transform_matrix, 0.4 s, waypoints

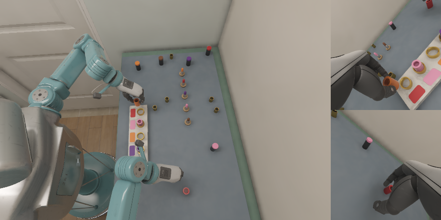R 593 -54 91, 0 1 -100, 99 -17 0, 26, tips 15 18 124, 15 75 125, 6 43 74. L 467 258 108, 0 0 -100, -99 17 0, 9, tips 15 -30 124, 16 -63 125, 6 -43 65. Base. Camera 592 -129 799, 0 44 -90, 100 -5 -3
right matrix: 0.170 0.985 -0.001 0.593 0.985 -0.170 0.005 -0.054 0.005 -0.002 -1.000 0.091; gripper: 0.026; thumb: 0.015 0.018 0.124; index: 0.015 0.075 0.125; middle: 0.006 0.043 0.074
left matrix: -0.172 -0.985 0.000 0.467 -0.985 0.172 0.002 0.258 -0.002 0.000 -1.000 0.108; gripper: 0.009; thumb: 0.015 -0.030 0.124; index: 0.016 -0.063 0.125; middle: 0.006 -0.043 0.065
base: 0.000 0.000 0.000

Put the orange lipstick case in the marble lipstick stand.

right matrix: 0.325 0.946 0.002 0.647 0.946 -0.325 0.001 -0.107 0.001 0.001 -1.000 0.075
left matrix: -0.173 -0.985 -0.001 0.473 -0.985 0.173 -0.001 0.160 0.001 0.001 -1.000 0.104; gripper: 0.000; thumb: 0.017 -0.045 0.119; index: 0.018 -0.050 0.120; middle: 0.006 -0.044 0.063
